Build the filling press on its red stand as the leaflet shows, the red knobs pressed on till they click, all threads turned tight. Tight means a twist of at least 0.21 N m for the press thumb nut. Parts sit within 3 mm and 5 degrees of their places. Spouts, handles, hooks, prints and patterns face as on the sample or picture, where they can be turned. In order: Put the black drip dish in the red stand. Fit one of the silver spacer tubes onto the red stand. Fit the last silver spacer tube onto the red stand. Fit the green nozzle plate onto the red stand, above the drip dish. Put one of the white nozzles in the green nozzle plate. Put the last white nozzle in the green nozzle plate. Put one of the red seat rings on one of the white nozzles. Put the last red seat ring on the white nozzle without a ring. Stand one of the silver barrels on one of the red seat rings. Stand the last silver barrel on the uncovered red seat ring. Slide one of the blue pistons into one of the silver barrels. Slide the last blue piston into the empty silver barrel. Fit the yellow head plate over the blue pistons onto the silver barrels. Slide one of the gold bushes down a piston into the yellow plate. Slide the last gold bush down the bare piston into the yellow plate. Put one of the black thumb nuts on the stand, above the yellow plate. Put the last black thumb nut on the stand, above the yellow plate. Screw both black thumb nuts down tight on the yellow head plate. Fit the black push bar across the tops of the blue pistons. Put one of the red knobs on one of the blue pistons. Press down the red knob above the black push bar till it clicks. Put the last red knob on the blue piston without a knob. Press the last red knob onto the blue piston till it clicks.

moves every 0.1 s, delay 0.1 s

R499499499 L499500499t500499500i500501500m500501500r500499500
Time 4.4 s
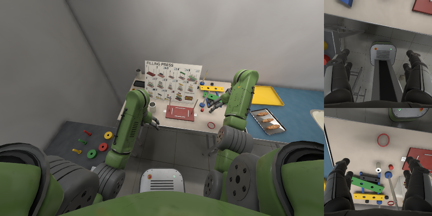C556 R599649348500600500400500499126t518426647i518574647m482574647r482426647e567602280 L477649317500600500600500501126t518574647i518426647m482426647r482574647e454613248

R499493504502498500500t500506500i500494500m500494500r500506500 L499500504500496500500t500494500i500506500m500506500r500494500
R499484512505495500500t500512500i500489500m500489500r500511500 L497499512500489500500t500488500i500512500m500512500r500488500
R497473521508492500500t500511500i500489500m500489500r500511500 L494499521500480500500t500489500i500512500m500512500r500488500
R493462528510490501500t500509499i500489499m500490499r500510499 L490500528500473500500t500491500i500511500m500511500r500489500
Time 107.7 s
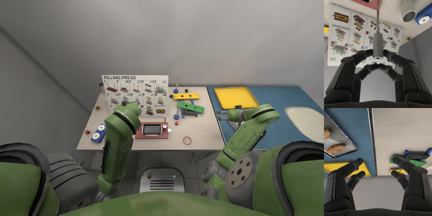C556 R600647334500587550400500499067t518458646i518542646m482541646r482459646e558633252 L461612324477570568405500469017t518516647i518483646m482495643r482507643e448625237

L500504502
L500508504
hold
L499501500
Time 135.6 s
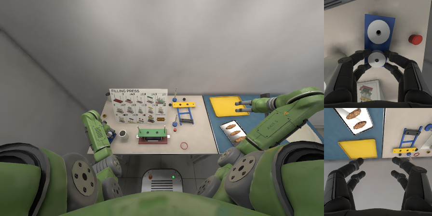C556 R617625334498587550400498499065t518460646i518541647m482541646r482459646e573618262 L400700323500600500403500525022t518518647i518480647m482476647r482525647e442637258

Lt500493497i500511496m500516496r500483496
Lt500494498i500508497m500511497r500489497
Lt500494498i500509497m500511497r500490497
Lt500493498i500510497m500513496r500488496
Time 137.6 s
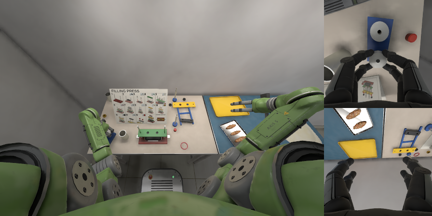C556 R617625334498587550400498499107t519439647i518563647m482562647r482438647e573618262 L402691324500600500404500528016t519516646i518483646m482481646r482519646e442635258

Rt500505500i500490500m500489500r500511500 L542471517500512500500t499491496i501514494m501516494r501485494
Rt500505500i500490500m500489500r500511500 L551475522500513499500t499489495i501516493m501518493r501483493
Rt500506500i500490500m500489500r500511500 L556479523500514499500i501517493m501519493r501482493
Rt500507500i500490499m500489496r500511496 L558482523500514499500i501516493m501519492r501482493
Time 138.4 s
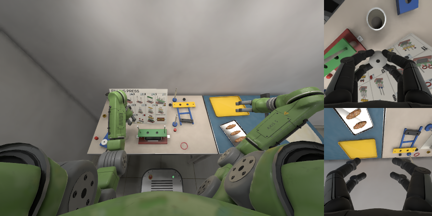C556 R617625334498587550400498499064t518456646i518536638m482535635r482465635e572618262 L449674341499600500425499566015t519516646i518484645m482482646r482518646e451629265

Rt500509490i500497494 L560499488500521499500i501516494m501518493r501482493
Rt500505493 L553504473500522499500
Rt500504495 L539509464500519499500
Rt500503495 L524511462500515499500
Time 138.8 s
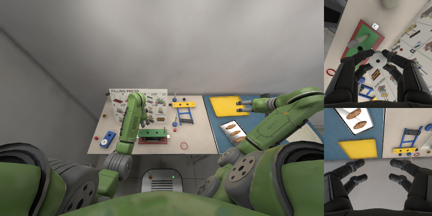C556 R617626334497587550400498499052t518464636i518533632m482533632r482467632e572618262 L471675331499600500448499586016t519516646i518484645m482482646r482518646e455630258

Rt500503499i500498499m500498499r500503499 L512511468500511499500
Rt500504501i500492498m500492498r500508498 L505510478500507499500t499491496i501513495m501515494r501485494
Rt500500499i500501500m500501500r500499500 L501507489t499492497i501511496m501513495r501487496
Rt500500497i500502501 L500503496499501499500t499493497i501510496m501513495r501488496
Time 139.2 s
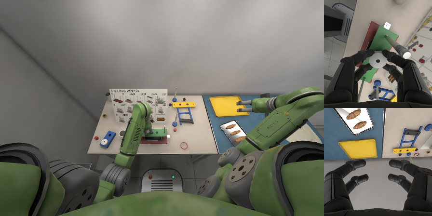C556 R617625335497587550400498499044t518468635i518529631m482529631r482471631e572618263 L475679322499600501459499591016t519516646i518484645m482482646r482518646e454632250

Rm500504501r500496501 Li501510496m501513495r501488496
Rr500498500 Li501510497m501513496r501488496
Ri500501500 Li501510497m501513496r501488496
Li501510497m501513496r501488496
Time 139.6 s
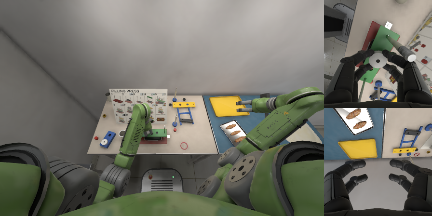C556 R617626334497587550400498499049t518467632i518532632m482533632r482467632e572618262 L475679322500600500459500591016t518516645i518484646m482481646r482519646e454632249

R498498498 Li501510496m501513495r501488496
R498498498 Li502510496m502513495r502488496
R498499498 Li502510496m502513495r502488496e499495498
Li502510497m502513496r502488496
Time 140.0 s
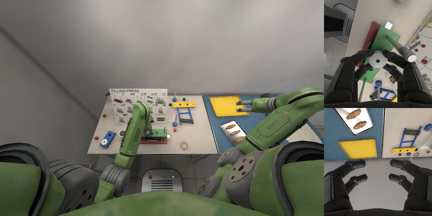C556 R616625334497587550400498499049t518467632i518533632m482533632r482467632e572618262 L475679322500600500459500591016t518516645i518484645m482481646r482519646e454632249

Li502510497m502513496r502488496
Li502510497m502513496r502488496
R499499499 L498501499501500500500i502510496m502513495r502488496
L496504499502500500500i502510496m502513495r502488496
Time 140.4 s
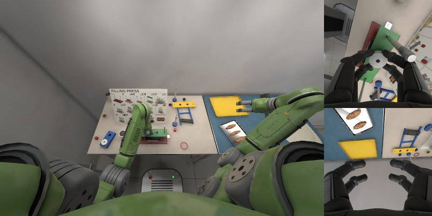C556 R616625334497587550400498499049t518467632i518533632m482533632r482467632e572618262 L475680322500600500459500591016t518516645i518484646m482481646r482519646e454632249

L496504500502500500500i502510496m502514495r502488496
L498502499i502510497m502513495r502488496
Li502510497m502513495r502488496
Li502510497m502513495r502488496
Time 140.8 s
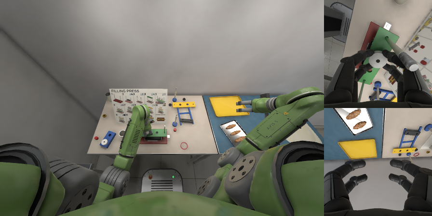C556 R616625334497587550400498499049t518467632i518533632m482533632r482467632e572618262 L475681322500600502459498591016t518516645i518484646m482481646r482519646e453633248

Li502510496m502513495r502488496
L500500500i502510496m502513495r502488496
Li502510496m502513495r502488496
L500502499i502510497m502513496r502488496
L500504499i502510497m502513495r502488496
L500505499i502510497m502513495r502488496
